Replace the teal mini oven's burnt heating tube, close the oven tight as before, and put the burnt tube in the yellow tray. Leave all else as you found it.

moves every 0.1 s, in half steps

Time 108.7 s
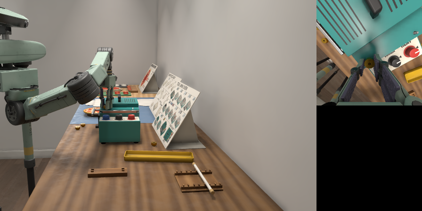C511 R441575616500600500594500466024e436542530

R502500500500374500500e502504502
R502500500500374500500e500500502
R502500502500376500500e498496500
R500500502500376500500e502502502
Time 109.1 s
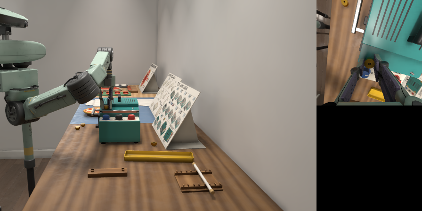C511 R441575616500600500586500552024e436542530

R500500502500376500500e502502502
R500500502500372500500e500498500
R500500502500376500500e500500498
R500500502500376500500e502504500
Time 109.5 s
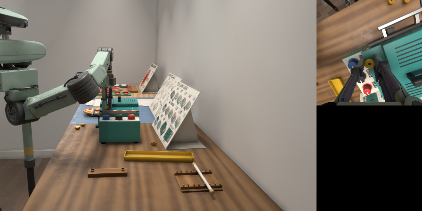C511 R441575616500600500516500599024e436542530

R500500502500372500500e500500500
R500500502500376500500e496492499
R500500502500374500500e504506501
R500500502500372500500e507510503
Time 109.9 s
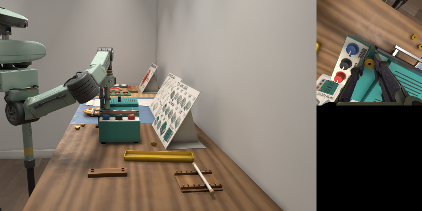C511 R441575616500600500434500575024e436542530

R500500502500380500500e511518506
R500500502500424500500
R500500500500470500500
hold
